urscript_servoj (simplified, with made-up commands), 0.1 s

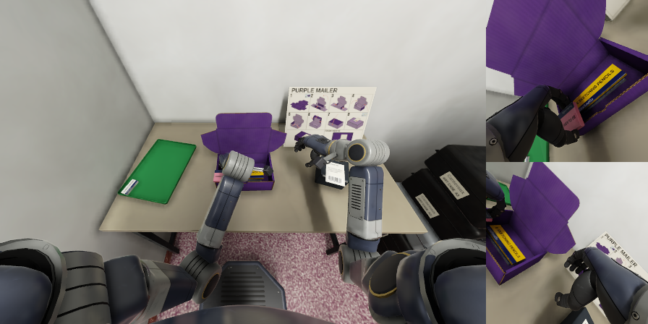R joints 48 27 -37 110 39 -84 -18, 508 -232 979, 19 8 -98, 90 38 21, 55, tips 15 12 124, 21 82 125, 4 82 125, -13 83 122, -27 85 109. L joints -56 25 25 100 -39 -92 14, 470 50 915, -1 25 -97, -100 -2 1, 51, tips 15 -13 125, 24 -79 125, 7 -80 125, -10 -41 58, -22 -41 52. Torso joints 605. Base. Head 0 52. Camera 108 -1 1459, 61 0 -79, 0 -100 0
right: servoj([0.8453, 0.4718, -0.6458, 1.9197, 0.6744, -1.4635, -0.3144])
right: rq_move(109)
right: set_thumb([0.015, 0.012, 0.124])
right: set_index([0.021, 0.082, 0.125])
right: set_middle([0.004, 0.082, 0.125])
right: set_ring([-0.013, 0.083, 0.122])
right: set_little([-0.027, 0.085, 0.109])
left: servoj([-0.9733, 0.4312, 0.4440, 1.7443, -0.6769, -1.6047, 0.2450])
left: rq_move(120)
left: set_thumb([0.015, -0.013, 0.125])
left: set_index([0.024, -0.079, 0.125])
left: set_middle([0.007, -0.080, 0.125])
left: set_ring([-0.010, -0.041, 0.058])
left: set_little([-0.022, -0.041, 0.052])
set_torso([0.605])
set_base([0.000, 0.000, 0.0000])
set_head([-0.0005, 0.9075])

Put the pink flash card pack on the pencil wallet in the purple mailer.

right: rq_move(108)
right: set_thumb([0.015, 0.013, 0.124])
right: set_index([0.021, 0.081, 0.125])
right: set_little([-0.027, 0.084, 0.109])
left: servoj([-1.0163, 0.5284, 0.3925, 1.5927, -0.7370, -1.6042, 0.3543])
left: rq_move(158)
left: set_thumb([0.015, -0.020, 0.124])
left: set_index([0.023, -0.075, 0.125])
left: set_middle([0.007, -0.076, 0.125])
left: set_little([-0.021, -0.041, 0.052])
set_base([0.000, 0.000, -0.0001])
set_head([0.0008, 0.9068])
